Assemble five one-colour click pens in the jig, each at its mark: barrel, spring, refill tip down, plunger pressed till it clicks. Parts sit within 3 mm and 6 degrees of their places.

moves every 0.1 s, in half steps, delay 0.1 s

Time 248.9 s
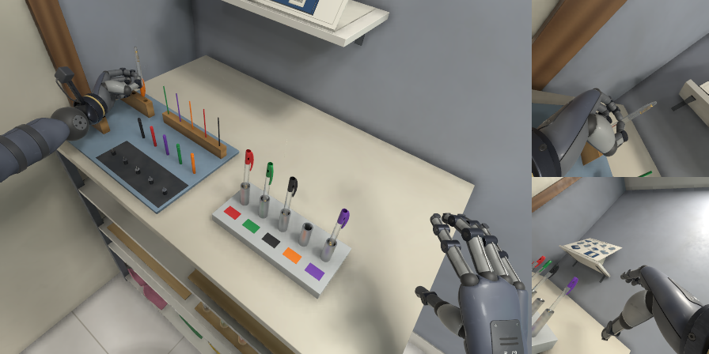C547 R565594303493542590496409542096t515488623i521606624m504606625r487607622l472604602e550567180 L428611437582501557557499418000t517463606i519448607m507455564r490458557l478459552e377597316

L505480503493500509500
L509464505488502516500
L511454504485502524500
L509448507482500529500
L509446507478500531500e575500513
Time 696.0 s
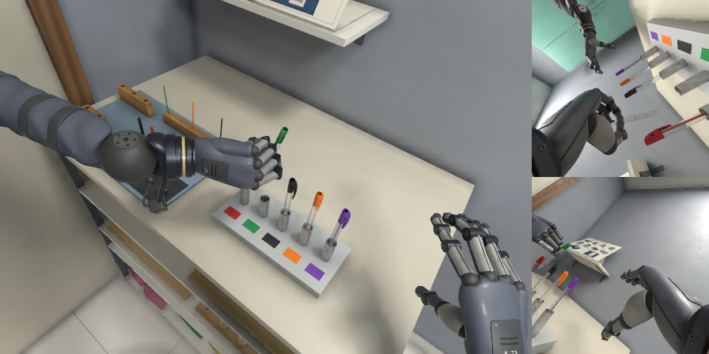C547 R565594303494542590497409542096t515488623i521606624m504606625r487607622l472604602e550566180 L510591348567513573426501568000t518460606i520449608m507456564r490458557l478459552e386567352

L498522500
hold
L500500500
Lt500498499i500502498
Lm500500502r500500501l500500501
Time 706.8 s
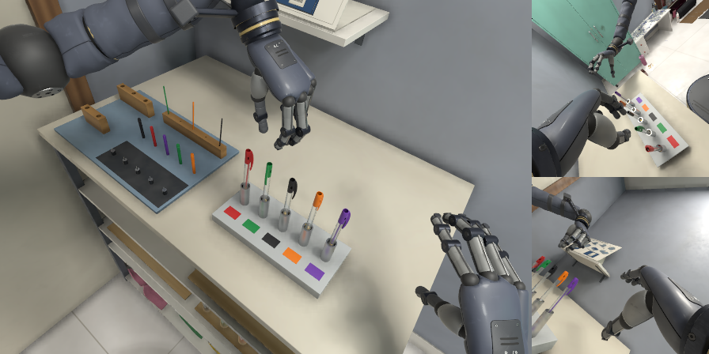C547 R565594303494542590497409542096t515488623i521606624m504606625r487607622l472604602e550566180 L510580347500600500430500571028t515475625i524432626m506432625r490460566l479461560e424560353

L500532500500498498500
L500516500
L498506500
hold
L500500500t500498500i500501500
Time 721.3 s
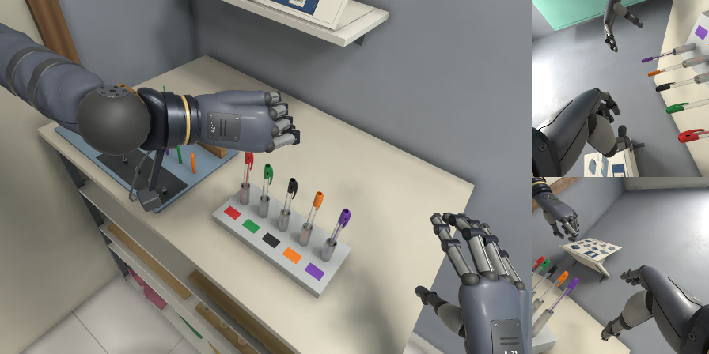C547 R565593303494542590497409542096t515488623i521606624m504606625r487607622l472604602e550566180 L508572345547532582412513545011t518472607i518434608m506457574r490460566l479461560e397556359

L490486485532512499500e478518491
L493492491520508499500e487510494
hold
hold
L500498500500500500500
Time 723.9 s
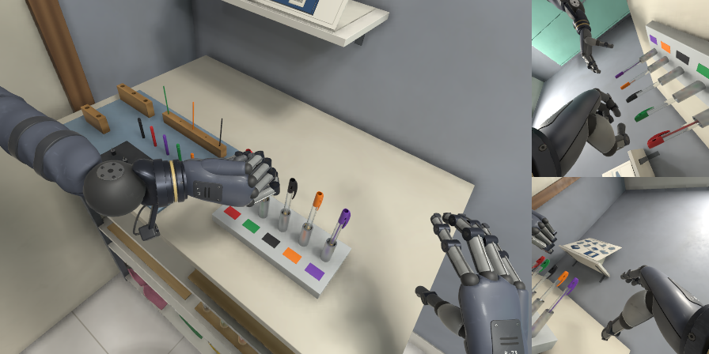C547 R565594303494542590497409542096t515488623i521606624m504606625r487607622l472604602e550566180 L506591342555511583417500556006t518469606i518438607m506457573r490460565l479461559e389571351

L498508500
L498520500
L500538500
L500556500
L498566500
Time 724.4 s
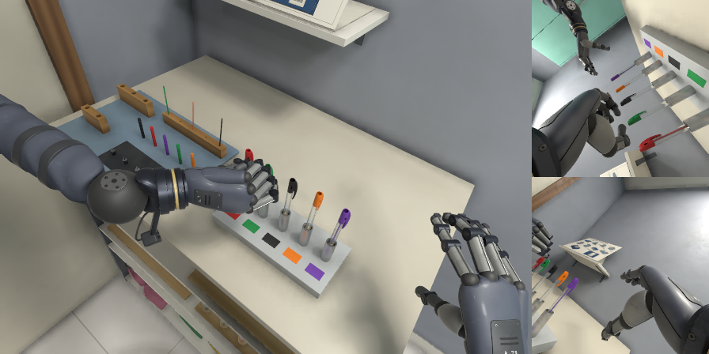C547 R565594303494542590497409542096t515488623i521606624m504606625r487607622l472604602e550566180 L506598342555511583417500556008t518470606i518437608m506457574r490460566l479461560e388574348

L498570500e501526480
L500560498e506520483
L500544498
L498524500
hold
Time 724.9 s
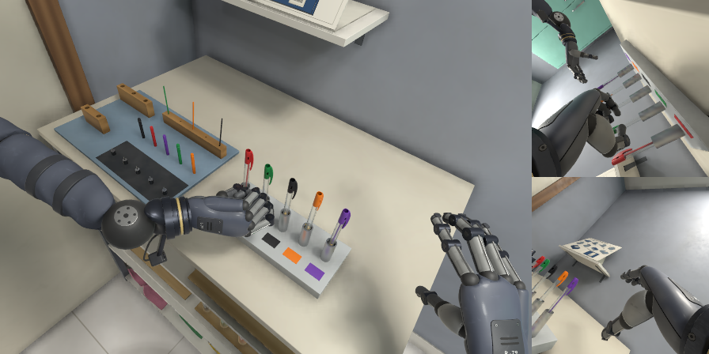C547 R565594303494542590497409542096t515488623i521606624m504606625r487607622l472604602e550566180 L506611342555511583417500556008t518470606i518437608m506457574r490460566l479461560e389579344

L500500500
hold
hold
L505500507
L513500520
L518498528
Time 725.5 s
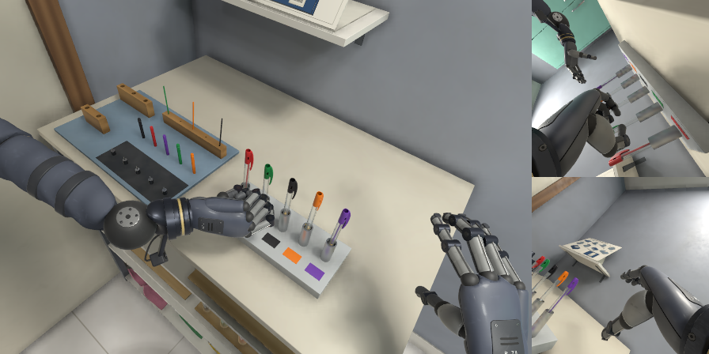C547 R565594303494542590497409542096t515488623i521606624m504606625r487607622l472604602e550566180 L507612343555511583417500556008t518470606i518437608m506457574r490460566l479461560e389579344

L520498529
L515500522
L506498511502500500500
L500500502
Lt500499500i500501500
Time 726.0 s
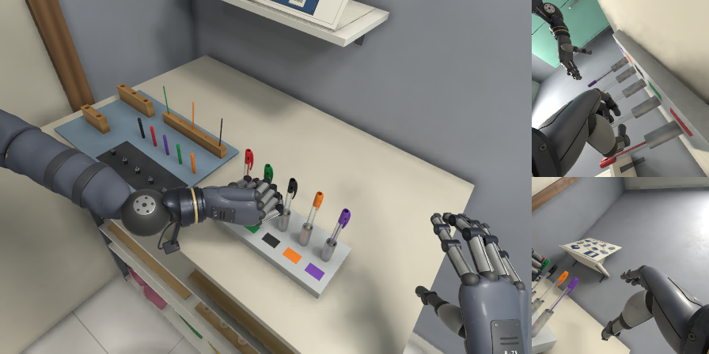C547 R565594303494542590497409542096t515488623i521606624m504606625r487607622l472604602e550566180 L510612349555510583417500556008t518470606i518437608m506457574r490460566l479461560e391579345

Lt500495500i500505500
hold
Li501505500
Li501505500
Lt500499500i501505500
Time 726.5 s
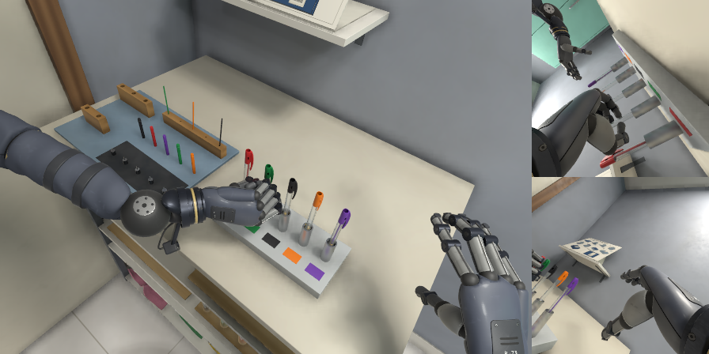C547 R565594303494542590497409542096t515488623i521606624m504606625r487607622l472604602e550566180 L510612349555510583417500556001t518465606i519442608m506457574r490460566l479461560e391579345

Lt500498500i500505500
Lt500501499i500501499
Lt500498497i500502497m500500498r500500498l500500498
Lm500500497r500500497
Lt501496499i501504499m500500497r500500497l500500497
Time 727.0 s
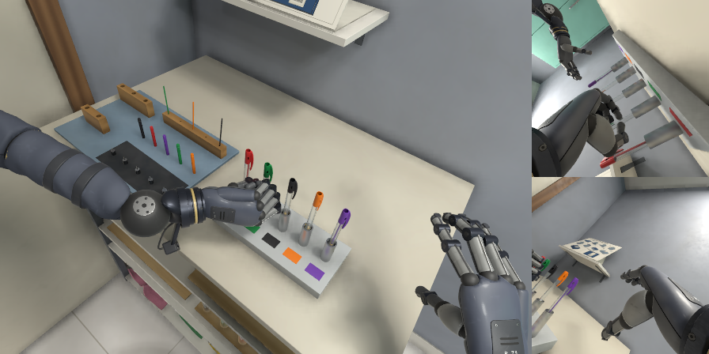C547 R565594303494542590497409542096t515488623i521606624m504606625r487607622l472604602e550566180 L510612349555510583417500556000t517465605i519445607m506457572r490460564l479461558e391579345

Lm500500497r500500497
Lm500500497r500500497l501500498
Li500504498m500500497r500500497l501499498
L500490500
L500476500t500497498m500500497r500499498l500500498
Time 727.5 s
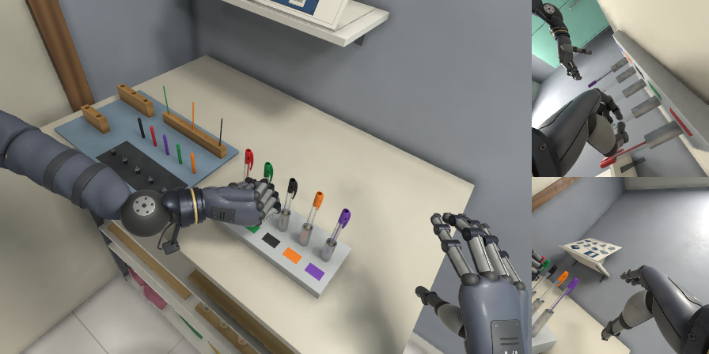C547 R565594303494542590497409542096t515488623i521606624m504606625r487607622l472604602e550566180 L510612348555510583417500556000t518465606i519445608m506457568r490460560l479460555e391579345

L500462500
L500454500m500499498r500499498l500499498e501476520
L500452500
L500460500
L500474502r499499499
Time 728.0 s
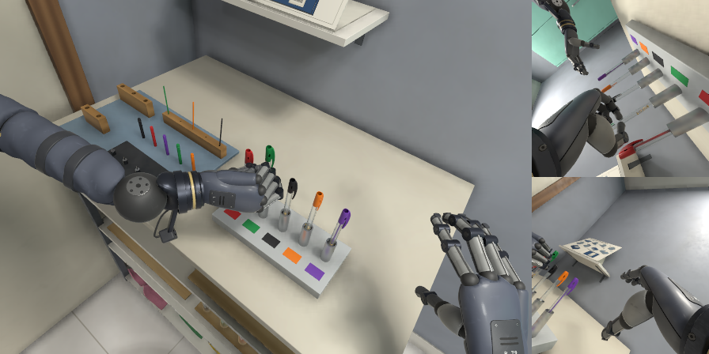C547 R565594303494542590497409542096t515488623i521606624m504606625r487607622l472604602e550566180 L510601348555510583417500556000t518465606i519446608m506456565r490459558l479459552e391574348

hold
L500496500
hold
hold
L500492500
L498478500
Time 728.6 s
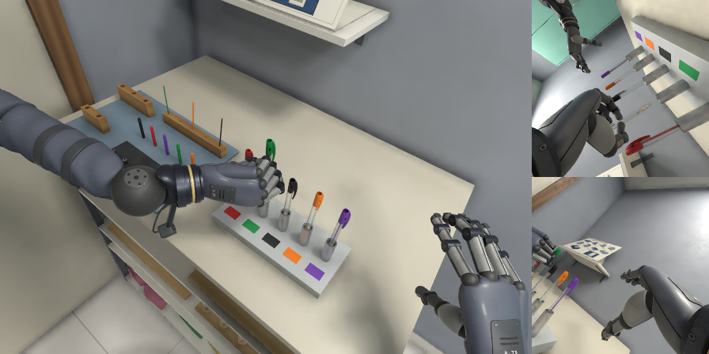C547 R565594303494542590497409542096t515488623i521606624m504606625r487607622l472604602e550566180 L511599349555510583417500556000t518465606i519446608m506456565r490458557l479459552e391573349

L498452500
L500430500
L495414507498498500500e500452530
L486410516496496501500e492444531
L483428521492490499500e495456523
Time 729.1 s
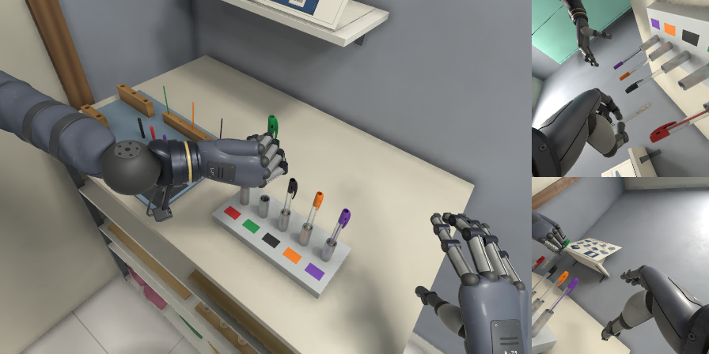C547 R565594303494542590497409542096t515488623i521606624m504606625r487607622l472604602e550566180 L510582350555511583416500555000t518465606i519446608m506456565r490458557l479459552e390563356

L485460520486478498500
L487482520480472499500
L487488520478470499500
L484492527478468499500t500495499i501504498
L480496529478468499500t500496499
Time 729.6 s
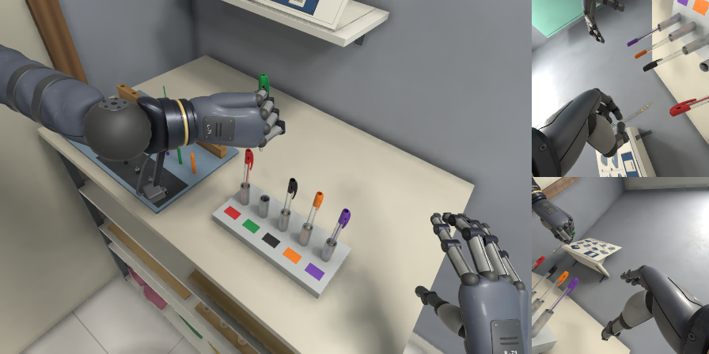C547 R565594303494542590497409542096t515488623i521606624m504606625r487607622l472604602e550566180 L505574355539522589408507538000t518465606i519446608m506456565r490458557l478459552e393561357

L478496531478468499500
L477494534480468499500t500496498
L477494534480470499500
L479494533480470499500
L479494535478468499500e517492504
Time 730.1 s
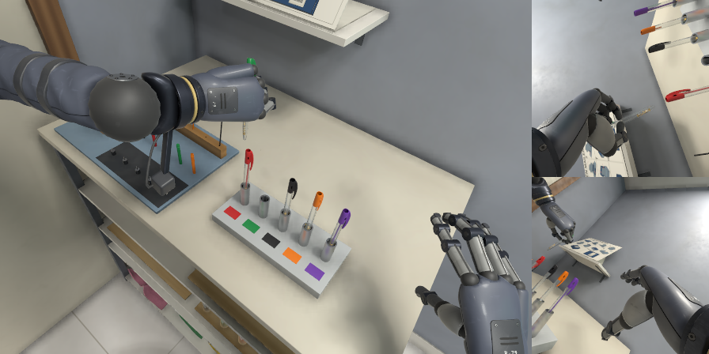C547 R565594303494542590497409542096t515488623i521606624m504606625r487607622l472604602e550566180 L498573364510543590401513505000t517464606i519446608m506456565r490458557l478459552e397563356

L479494535478468499500
L477494536480470499500
L477496536480470499500
L477496538478468499500
L475498538478468499500
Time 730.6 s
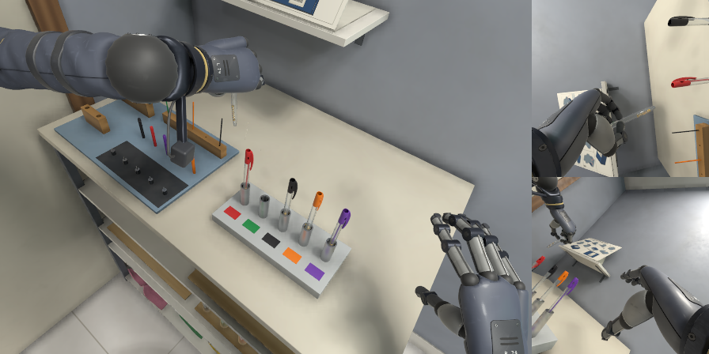C547 R565594303494542590497409542096t515488623i521606624m504606625r487607622l472604602e550566180 L492573373489558580403512478000t517464606i519446608m506456565r490458557l478459552e400561357

L475498538480470499500t502497499
L475500538480470499500
L474500540478470499500
L472502543478470499500
L472504543481470495500
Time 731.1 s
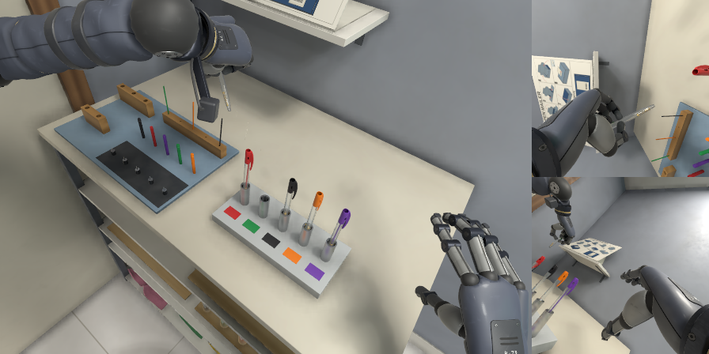C547 R565594303494542590497409542096t515488623i521606624m504606625r487607622l472604602e550566180 L483573384467575558415504447000t518464606i519446608m506456565r490458557l478459552e404560357

L472506541486470490500e494496503
L470508541492470487500
L470506541495470482500
L469508539497470480500
L469510539499470480500
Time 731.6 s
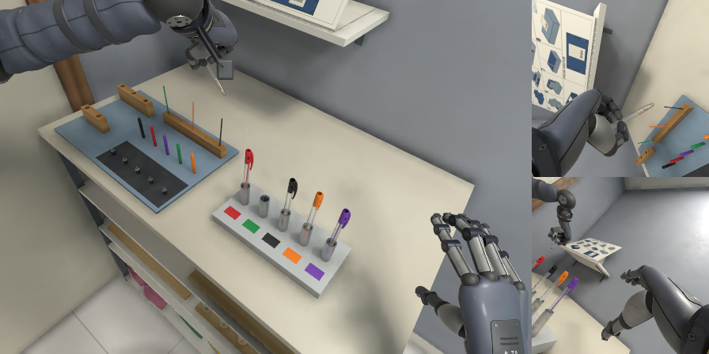C547 R565594303494542590497409542096t515488623i521606624m504606625r487607622l472604602e550566180 L476575393462583541432505427000t518464606i519447608m506456565r490458557l478459552e401560357

L468514541499470482500
L466514543499470482500
L466514543497470480500t500496498i500504498
L466516543497472480500
L466516543499472482500
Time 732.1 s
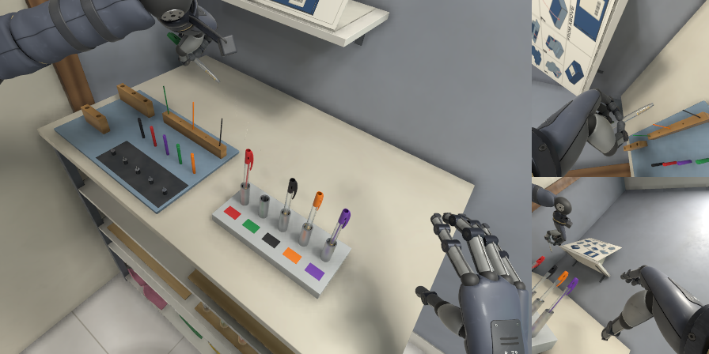C547 R565594303494542590497409542096t515488623i521606624m504606625r487607622l472604602e550566180 L468579404468590529457513411000t518463606i519448607m506456565r490458557l478459552e397563356

L464518542499470482500t500496498
L464516542497470480500e486502498
L466516543497470480500
L466516543499470480500
L466518541499472482500
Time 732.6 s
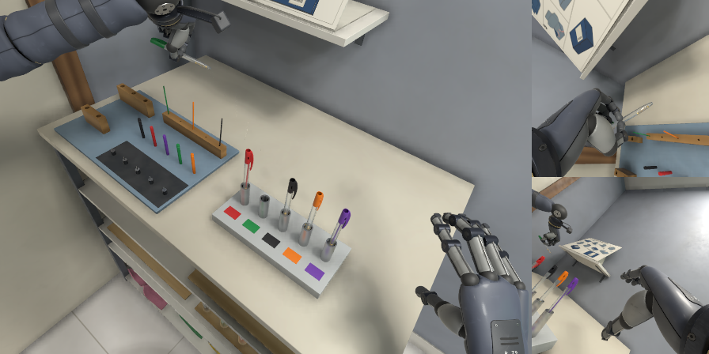C547 R565594303494542590497409542096t515488623i521606624m504606625r487607622l472604602e550566180 L459584415479596519486516402000t518463607i519449607m506456565r490458557l478459552e393565355

L464516542497472482500
L464516542497470480500
L466516541499470480500
L466516541499472482500
L466516541497472482500
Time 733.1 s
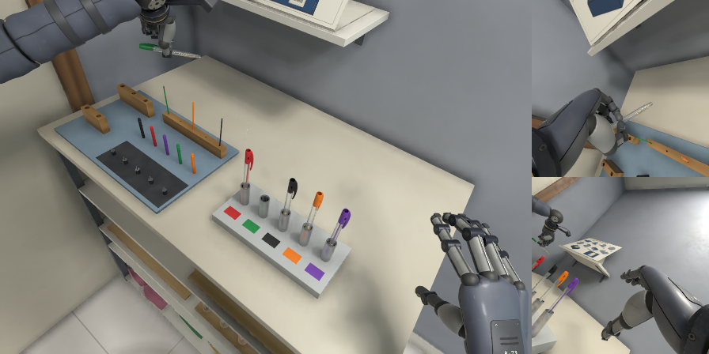C547 R565594303494542590497409542096t515488623i521606624m504606625r487607622l472604602e550566180 L450588426492599513515514402000t518463607i519449606m506456565r490458557l478459552e392566354

L465518539497472482500
L469516537499472482500
L472516532497470480500
L476516526497470480500
L481516521497472482500e504496501
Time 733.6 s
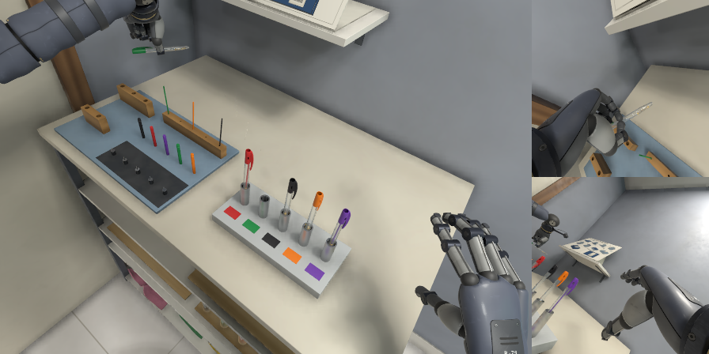C547 R565594303494542590497409542096t515488623i521606624m504606625r487607622l472604602e550566180 L442593437506599510543506410000t518463607i519449606m506456565r490458557l478459552e394567354

L481534523500480486500
L474564530501488494500i500502500
L477586524500496498500
L490588514
L498574502
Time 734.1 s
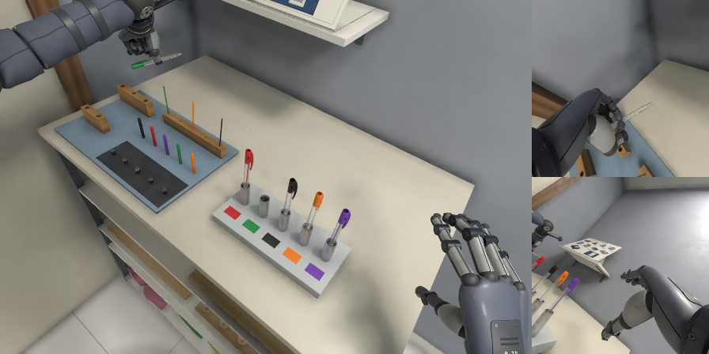C547 R565594303494542590497409542096t515488623i521606624m504606625r487607622l472604602e550566180 L437608444515598510557500418000t518463607i519449607m506456565r490458557l478459552e396569352

L500552498
L500528498
hold
L500502500
hold
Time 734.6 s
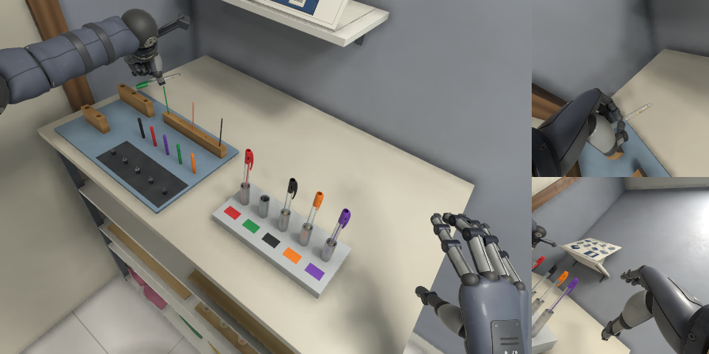C547 R565594303494542590497409542096t515488623i521606624m504606625r487607622l472604602e550566180 L437618444515598510556500417000t518463607i519449607m506456565r490458557l478459552e397571351

hold
L502502498503498495500
L502504498508496489500
L500508498512496484500
L498510498513498482500
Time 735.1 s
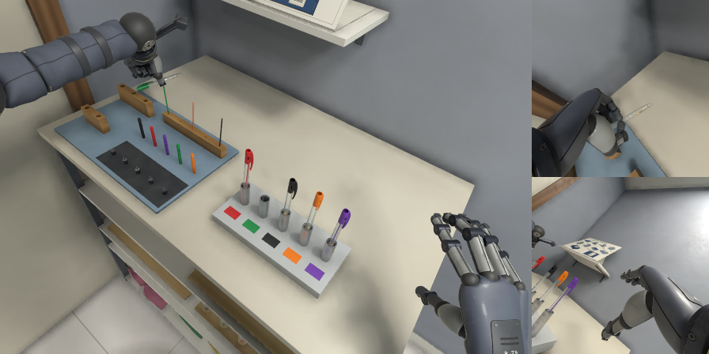C547 R565594303494542590497409542096t515488623i521606624m504606625r487607622l472604602e550566180 L437619444522596516558500419000t518463607i519449607m506456565r490458557l478459552e394574349

L493506497519500477500
L491494495526500468500
L486484490536500454500t500495496i500501500e418534451
L480474487546500441500
L475472481551500434500
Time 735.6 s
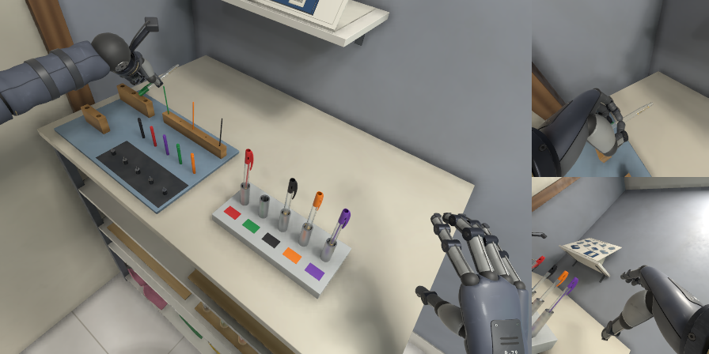C547 R565594303493542590497409542096t515488623i521606624m504606625r487607622l472604602e550566180 L436616443552575540559502419000t518463607i519448607m506456565r490458557l478459552e377582338

L472476478551500432500
L472482476551502432500
L470490476551500434500
L470502476544500443500
L479510479534498457500
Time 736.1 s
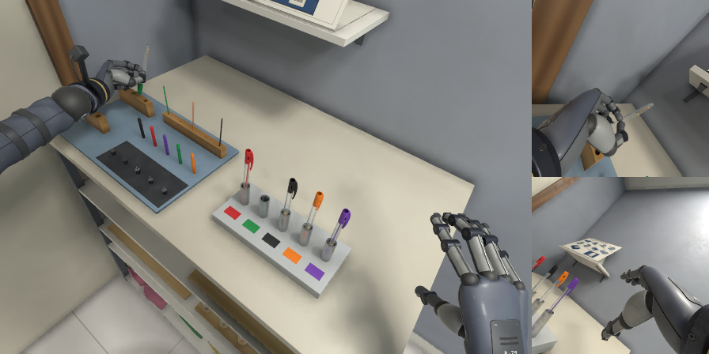C547 R565593303494542590497409542096t515488623i521606624m504606625r487607622l472604602e550566180 L430609438579517559559502420000t518463607i519448607m506456565r490458557l478459552e378597317

L488508488522498472500
hold
L498500500501500496500
L500500500
hold
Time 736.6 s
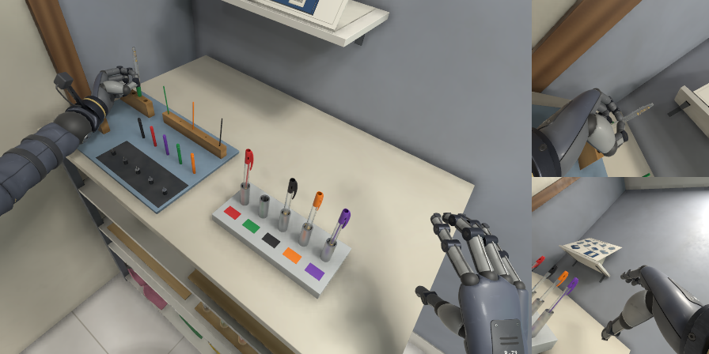C547 R565594303494542590497409542096t515488623i521606624m504606625r487607622l472604602e550566180 L427609436580495560560503420000t518463607i519448607m506456565r490458557l478459552e391602311

hold
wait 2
L502494502497500505500
L505486503493500509500
L507476507488500516500
L509468509483500521500
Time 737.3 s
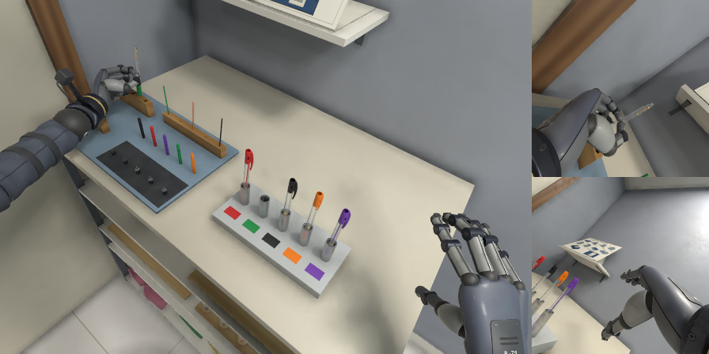C547 R565594303494542590497409542096t515488623i521606624m504606625r487607622l472604602e550566180 L428608436580499560560503420000t518463607i519448607m506456565r490458557l478459552e389602311

L514460510479500525500
L518458510476500528500
L521460505476500530500
L522466501476500532500
L520474499476500532500
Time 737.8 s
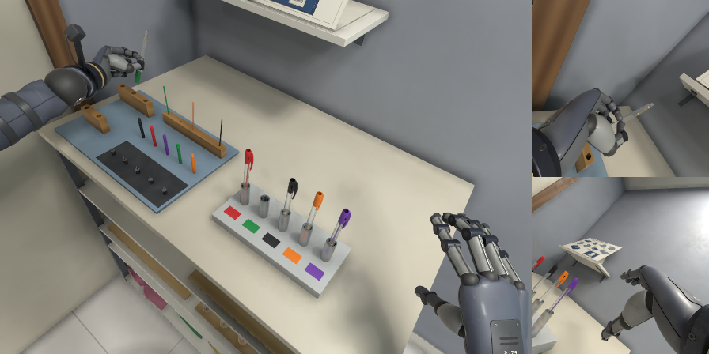C547 R565593303494542590497409542096t515488623i521606624m504606625r487607622l472604602e550566180 L432599439577528558560501420000t518463606i519448607m506456565r490458557l478459552e371592322

L518478499476500532500
L516484498476500530500
L518486495476500530500
L519486493476500532500
L521486493476500532500e525466547
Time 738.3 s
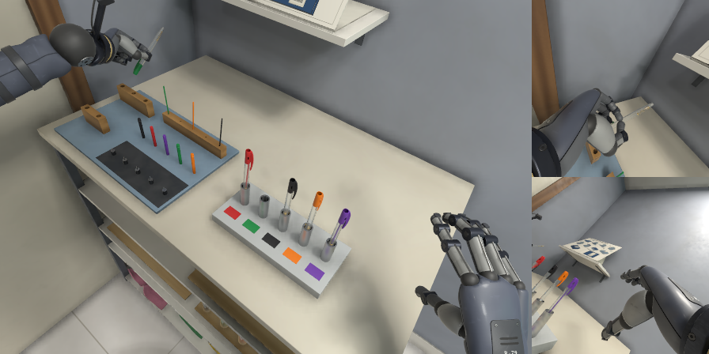C547 R565594303494542590497409542096t515488623i521606624m504606625r487607622l472604602e550566180 L436595437564560548560501420000t518463606i519448607m506456565r490458557l478459552e367581335

L521486493476500530500
L521486493476500530500
L525488490476500530500
L525488490476500532500
L527486488476500532500
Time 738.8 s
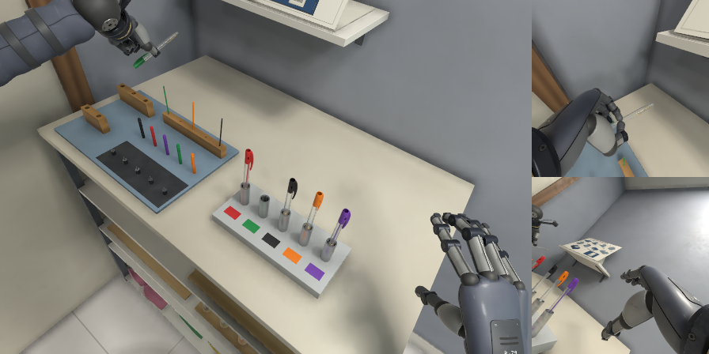C547 R565594303494542590497409542096t515488623i521606624m504606625r487607622l472604602e550566180 L441593435543584533560501420000t518463606i519448607m506456565r490458557l478459552e377573346

L528486486476500530500
L528486484480504529500
L528486482484510529500
L524488482492518525500
L521488481499524520500
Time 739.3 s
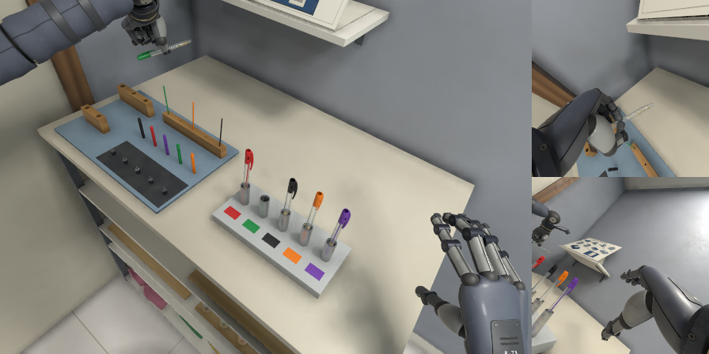C547 R565594303494542590497409542096t515488623i521606624m504606625r487607622l472604602e550566180 L448590430517597514557502418000t518463606i519448607m506456565r490458557l478459552e392567353

L523488476503528520500
L524486470503530520500
L526486468503530520500
L528484468503528518500e497488507
L530484467501528518500
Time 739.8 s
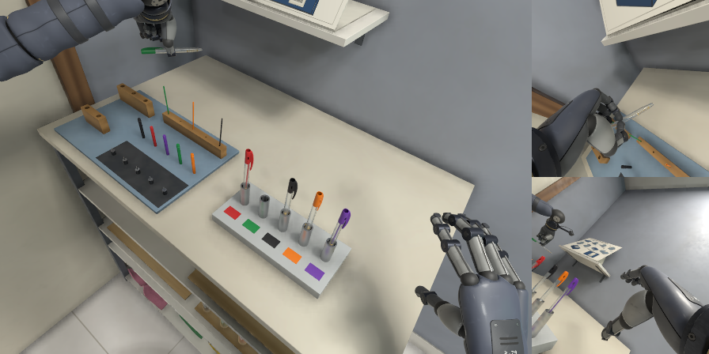C547 R565594303494542590497409542096t515488623i521606624m504606625r487607622l472604602e550566180 L454586422500599513530513406000t518463606i519448607m506456565r490458557l478459552e393565355

L528484468501530520500
L528486468503530520500
L528484468503528520500
L527484466501528520500
L527486466501530518500
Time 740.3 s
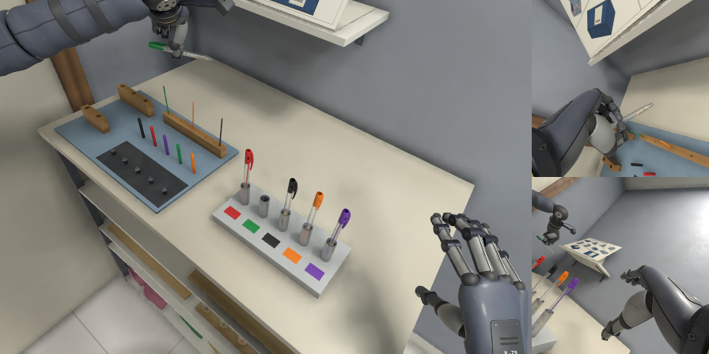C547 R565594303494542590497409542096t515488623i521606624m504606625r487607622l472604602e550566180 L460582414487598517504518402000t518463606i519448607m506456565r490458557l478459552e394563356

L528486468503530518500
L528484468503528518500
L527484466501528520500
L527486466501528520500
L526486468503528518500
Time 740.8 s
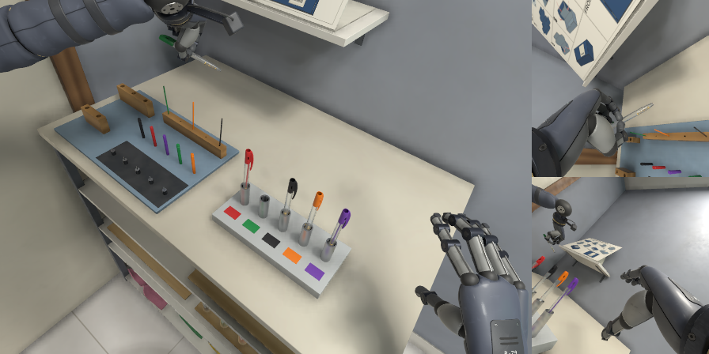C547 R565594303494542590497409542096t515488623i521606624m504606625r487607622l472604602e550566180 L468578405474593525472517406000t518463606i519448607m506456565r490458557l478459552e397560357

L526486468503528518500
L525488466501530520500
L526488468501528520500
L526490468503528520500e511484506
L524490468503528518500
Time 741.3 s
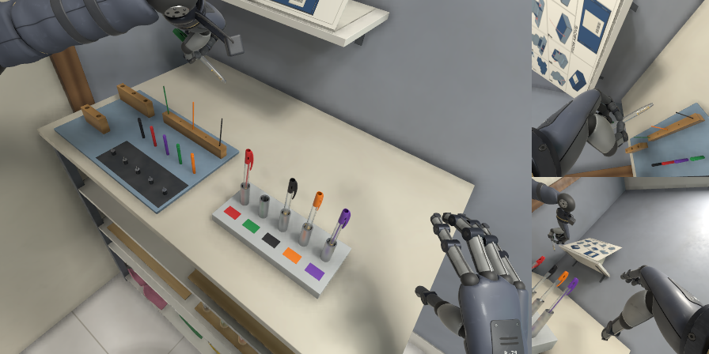C547 R565594303494542590497409542096t515488623i521606624m504606625r487607622l472604602e550566180 L474574396466587535445512417000t518463606i519448607m506456565r490458557l478459552e401557359

L522490469501528518500
L524492468501528518500
L524494470503528518500
L524494468504528516500
L522494469510526511500
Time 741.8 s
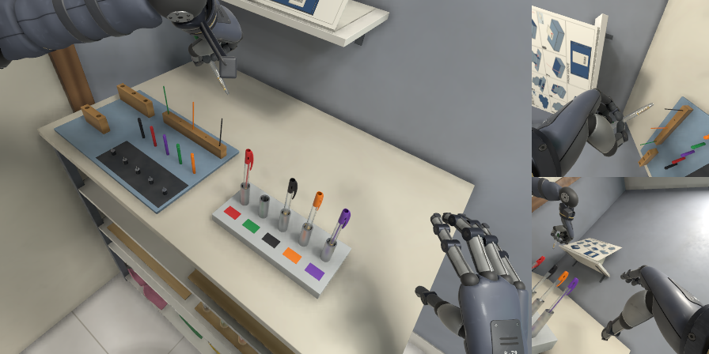C547 R565594303494542590497409542096t515488623i521606624m504606625r487607622l472604602e550566180 L480572389462581545426503432000t518463606i519448607m506456565r490458557l478459552e404555359

L520496469515524504500
L518498469516524502500
L518498469516524500500
L518498469516524500500
L520500471516524500500
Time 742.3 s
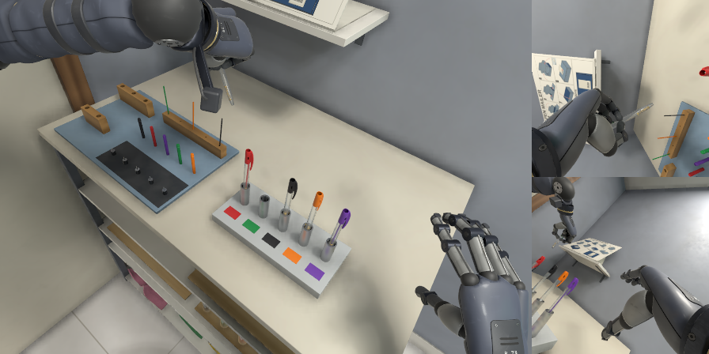C547 R565594303494542590497409542096t515488623i521606624m504606625r487607622l472604602e550566180 L486571381470572563413506452000t518463606i519448607m506456565r490458557l478459552e403555359

L518500471516522502500
L518500471516522502500
L518502471516524500500e492498501
L516504471516524500500e490498501
L514502474518522501500
